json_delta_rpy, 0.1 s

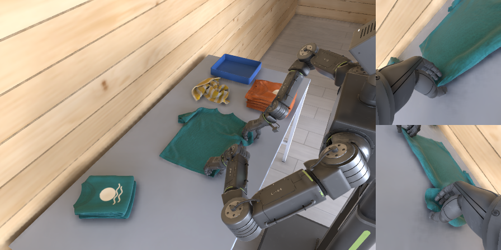R 411 -143 17, 0 0 -100, 93 37 0, 29, tips 12 19 104, 18 60 105, 3 60 105, -10 61 102, -23 63 92. L 478 118 16, 0 0 -100, -100 1 0, 26, tips 12 -20 104, 18 -59 105, 3 -58 105, -10 -60 102, -23 -61 92. Base. Camera 180 785 981, 39 -62 -68, -87 -50 -5

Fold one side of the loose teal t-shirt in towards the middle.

{"right": {"position": {"x": 0.0, "y": 0.1, "z": -1.0}}}
